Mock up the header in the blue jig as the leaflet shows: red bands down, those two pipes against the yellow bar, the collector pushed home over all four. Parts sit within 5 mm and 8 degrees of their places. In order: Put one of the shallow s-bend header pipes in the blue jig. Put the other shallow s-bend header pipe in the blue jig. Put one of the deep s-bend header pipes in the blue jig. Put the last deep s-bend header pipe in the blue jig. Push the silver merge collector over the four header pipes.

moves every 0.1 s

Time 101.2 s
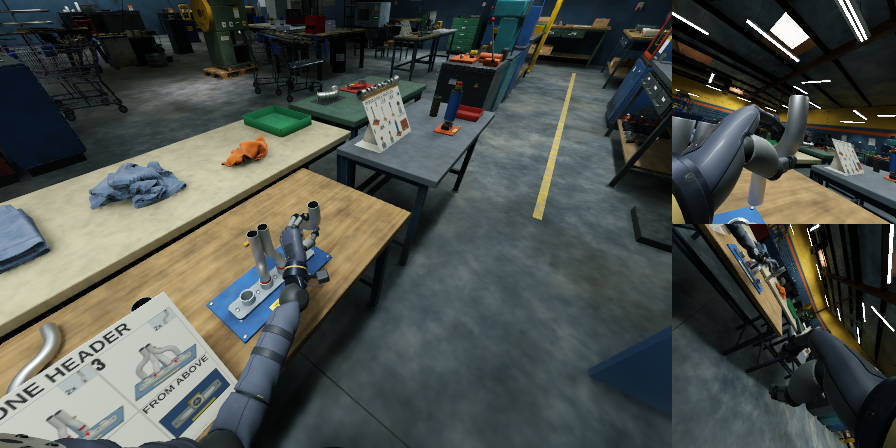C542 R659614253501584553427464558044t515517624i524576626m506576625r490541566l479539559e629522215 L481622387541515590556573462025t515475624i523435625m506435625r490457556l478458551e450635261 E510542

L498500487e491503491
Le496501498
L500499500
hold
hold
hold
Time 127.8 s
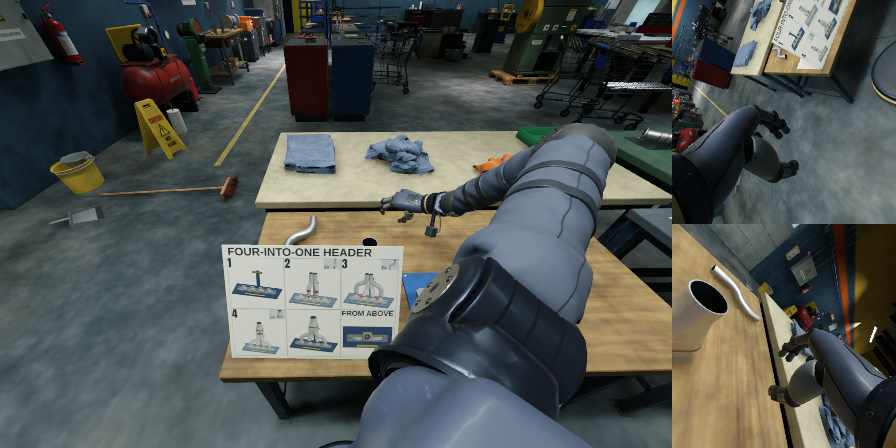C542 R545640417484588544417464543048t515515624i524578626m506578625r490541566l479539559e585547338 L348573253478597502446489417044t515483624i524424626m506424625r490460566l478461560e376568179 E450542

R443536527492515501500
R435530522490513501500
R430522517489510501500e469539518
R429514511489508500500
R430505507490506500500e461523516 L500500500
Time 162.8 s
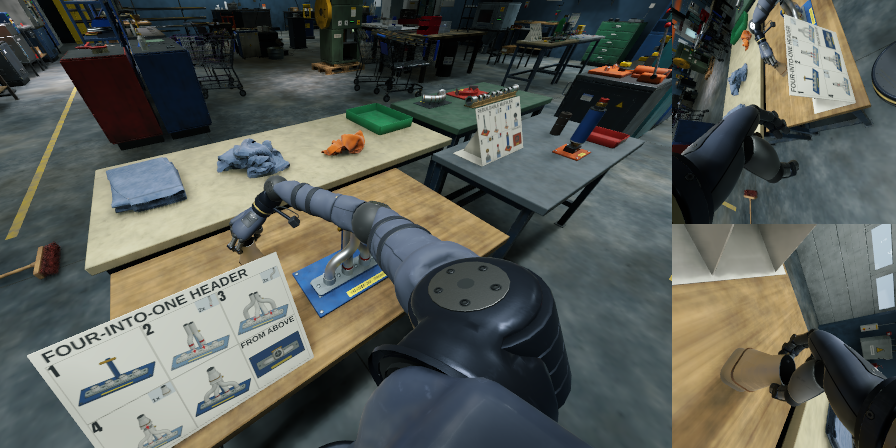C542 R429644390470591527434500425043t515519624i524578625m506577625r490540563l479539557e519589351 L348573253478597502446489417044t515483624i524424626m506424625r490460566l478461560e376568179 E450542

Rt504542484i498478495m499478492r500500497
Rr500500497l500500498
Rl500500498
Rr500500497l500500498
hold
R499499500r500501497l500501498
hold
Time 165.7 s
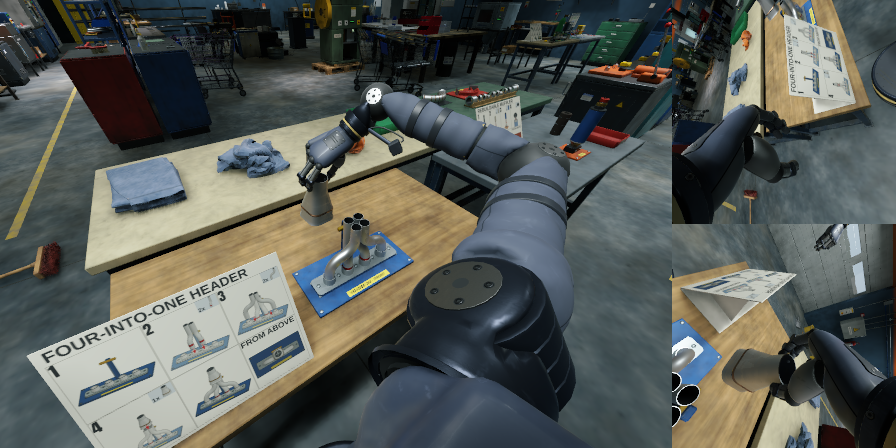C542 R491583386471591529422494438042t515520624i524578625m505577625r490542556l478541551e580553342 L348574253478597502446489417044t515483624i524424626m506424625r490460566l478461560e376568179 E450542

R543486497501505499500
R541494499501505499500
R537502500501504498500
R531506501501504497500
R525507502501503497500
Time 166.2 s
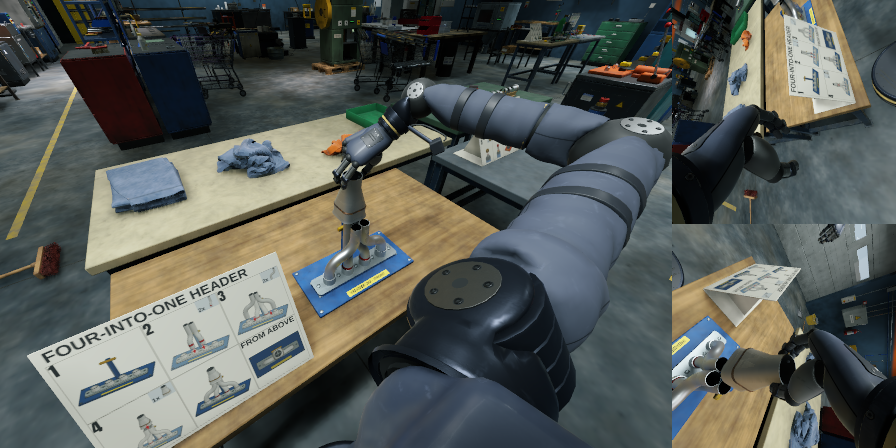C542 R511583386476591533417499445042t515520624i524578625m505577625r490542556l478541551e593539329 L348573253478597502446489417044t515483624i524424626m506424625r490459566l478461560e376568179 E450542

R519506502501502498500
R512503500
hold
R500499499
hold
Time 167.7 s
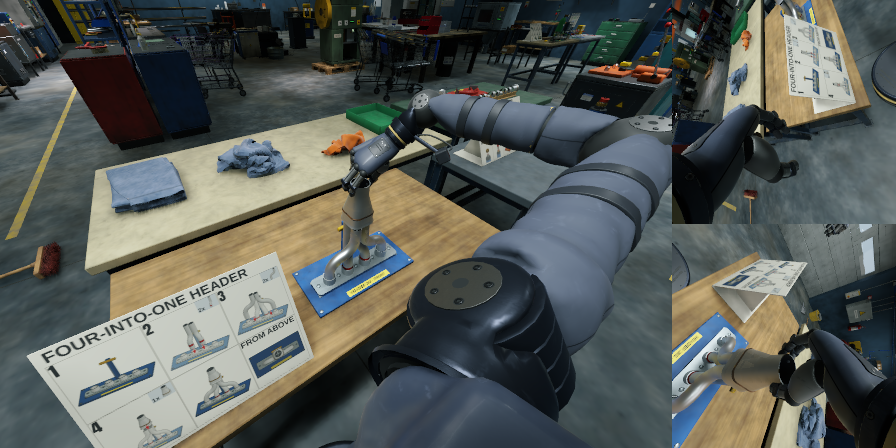C542 R515589386479592533416500446042t515520624i524578625m505577625r490542556l478541551e594538326 L348573253478597502446489417044t515483624i524424626m506424625r490459566l478461560e376568179 E450542

R500504500499500500500
R500504500
R500504499
R500504499
R501504499
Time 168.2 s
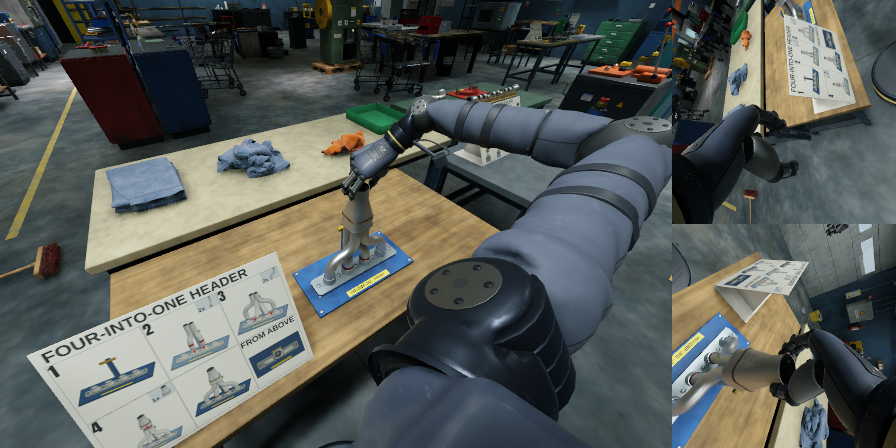C542 R515592386479592532416500446042t515520624i524578625m505577625r490542556l478541551e594538327 L348574253478597502446489417044t515483624i524424626m506424625r490460566l478461560e376568179 E450542

R500504499
R500504500
R500505500
R500505499
R500504499
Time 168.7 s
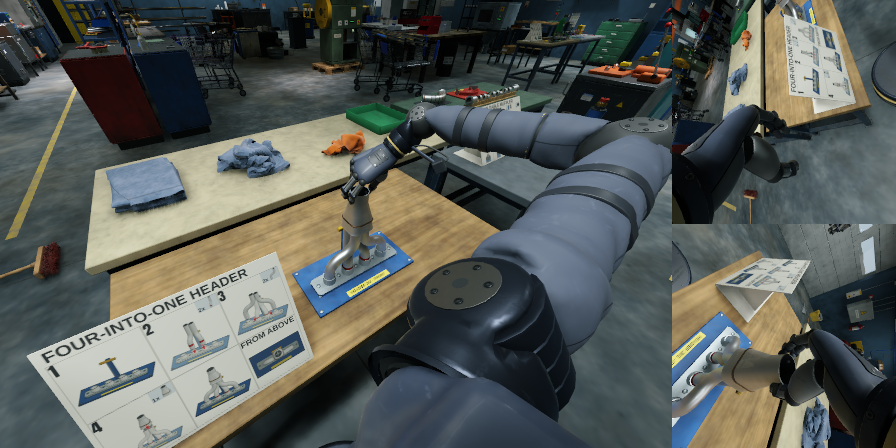C542 R515595386479592532416500446042t515520624i524578625m505577625r490542556l478541551e594539327 L348574253478597502446489417044t515483624i524424626m506424625r490460566l478461560e376568179 E450542

R500504499
R500504499
R500504499
R500504499
R500504499
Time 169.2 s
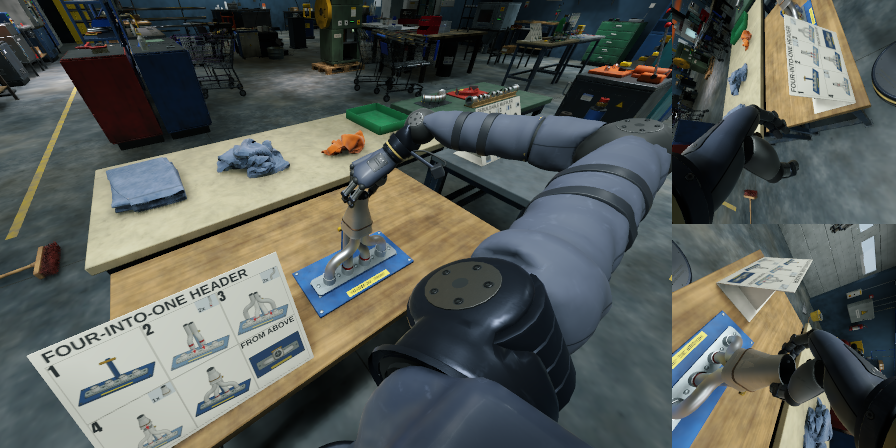C542 R515598386479592532416500447042t515520624i524578625m505577625r490542556l478541551e594539327 L348574253478597502446489417044t515483624i524424626m506424625r490460566l478461560e376568179 E450542

R500504500
R500503500
R501503500
R501503500
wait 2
Rt502524494i498487498m501487497
Rt500502500i500499500m500499500
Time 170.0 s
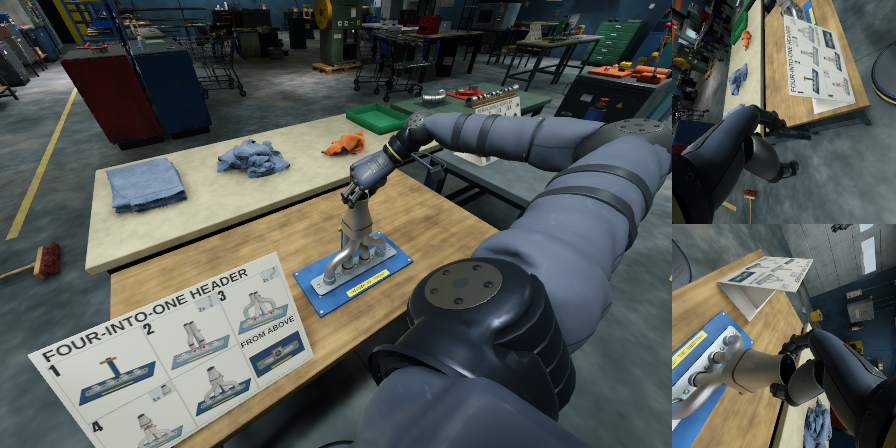C541 R515598386479592533415500447043t515519624i523578625m506577625r490542556l478541551e594539328 L348574253478597502446490417044t515483624i524424626m506424625r490459566l478461560e376568180 E450542

Rt500499500i500501500m500501500
R500502501t500498500i500503500m499503500
Rt500497500i500504500m500503500
Rt500491500i500507500m500507500r500499502l500499501
Rt500491500i500508500m501507500r500499504l500499503
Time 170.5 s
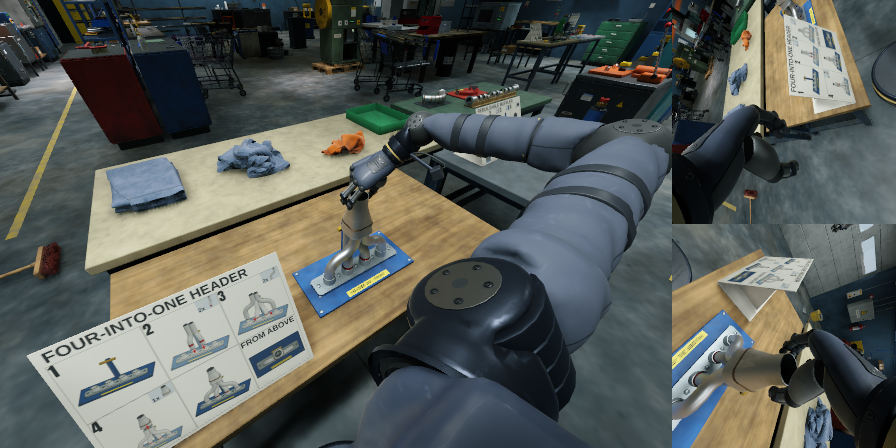C542 R515599386479592532416500446057t514512625i524585625m505583625r490542557l478541551e593539328 L348573253478597502446489417044t515483624i524424626m506424625r490460566l478461560e376568179 E450542

R500498499t501494500i500504500m501503500l501498506
R501488498t501499500i500498500r500499506
R503476496r500499505l500500503
R507469490t500501500r500499505l500500503
R513468482r500500502l500500502
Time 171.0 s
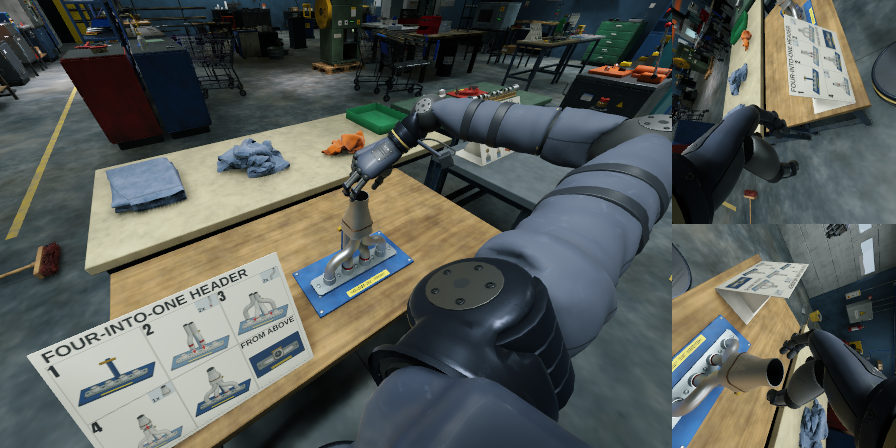C542 R517588383479592533416500446061t515509625i524584625m506585625r490540565l478539558e595537324 L348574253478597502446489417044t515483624i524424626m506424625r490460566l478461560e376568179 E450542

R520477473r500500502
R525486466l501500501
R527491464
R526493465
R524493467
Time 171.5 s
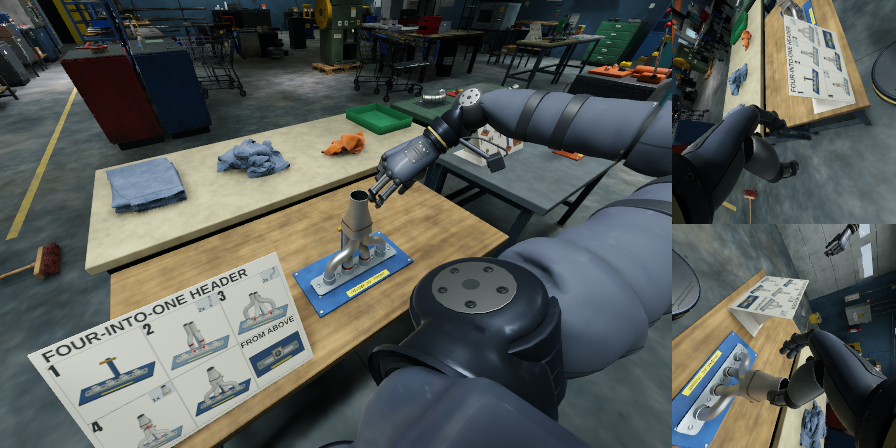C541 R530581365479592533415500447060t515509625i524584625m506585625r490540566l479539559e604530304 L348573253478597502446489417044t515483624i524424626m506424625r490460566l478461560e376568180 E450542

R522494470e513508466
R519495474e513518471
R517495478e510518475
R514496482e507517481
R511497486e506517485
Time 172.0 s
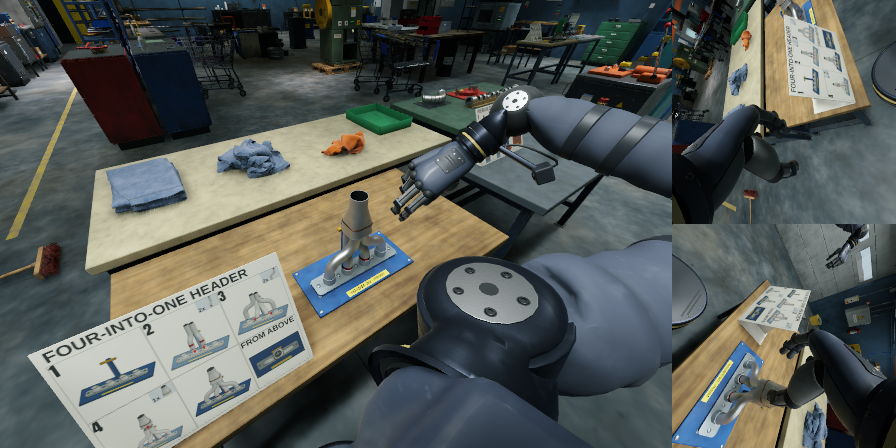C541 R540579352479592533416500446060t515509625i524584625m506585625r490540566l479539559e610538288 L348574253478597502446489417044t515483624i524424626m506424625r490459566l478461560e376568179 E450542

R506498492e503510492
hold
hold
hold
hold
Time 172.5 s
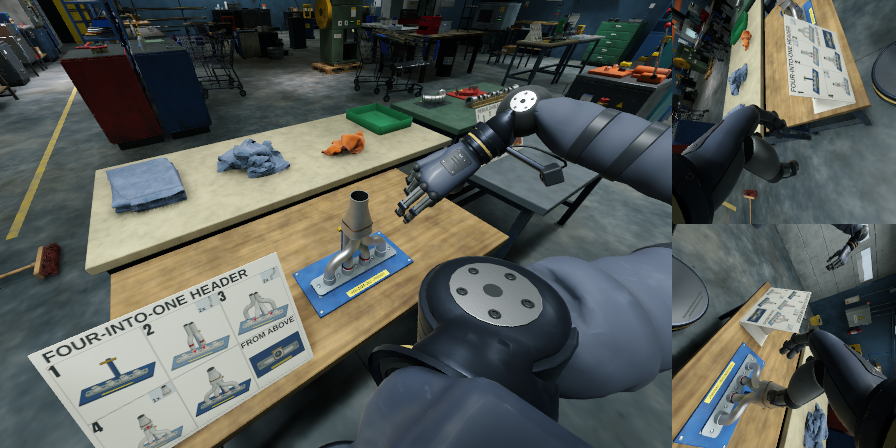C542 R541579350479592532416500446060t515509625i524584625m506585625r490540566l479539559e611540285 L348574253478597502446489417044t515483624i524424626m506424625r490460566l478461560e376568179 E450542

hold
hold
hold
hold
hold
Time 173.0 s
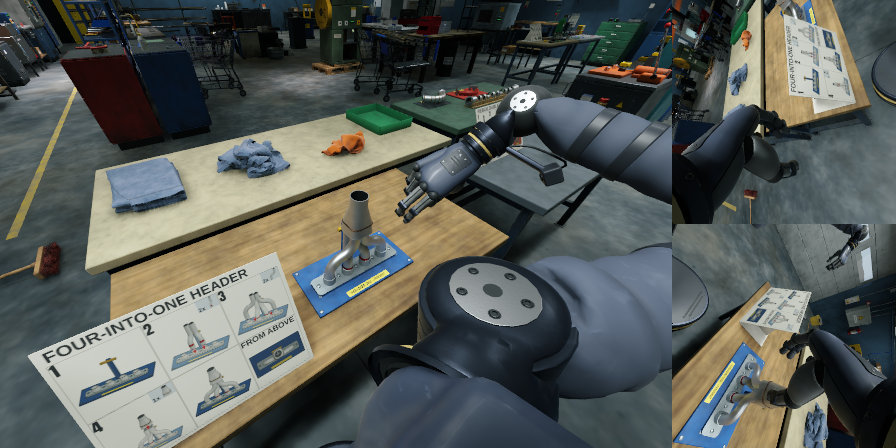C542 R541578350479592532416500446060t515509625i524584625m506585625r490540566l479539559e611540285 L348574253478597502446489417044t515483624i524424626m506424625r490460566l478461560e376568179 E450542

hold
hold
hold
hold
hold
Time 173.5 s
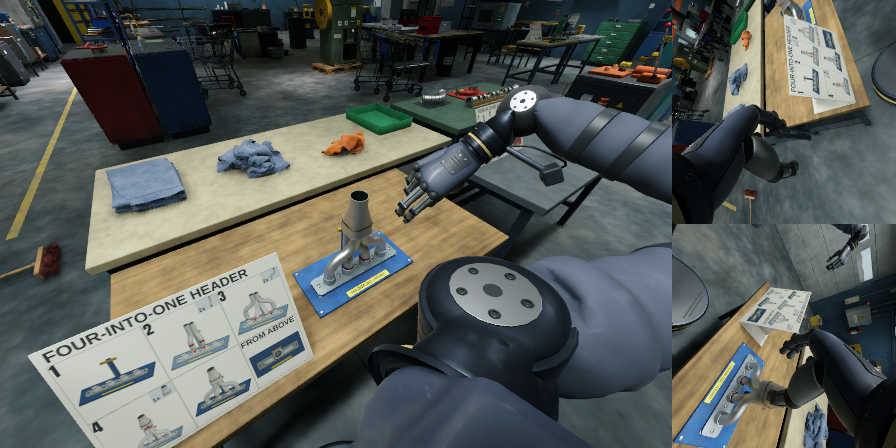C542 R541578350479592532416500446060t515509625i524584625m506585625r490540566l479539559e611540285 L348574253478597502446489417044t515483624i524424626m506424625r490460566l478461560e376568179 E450542

done
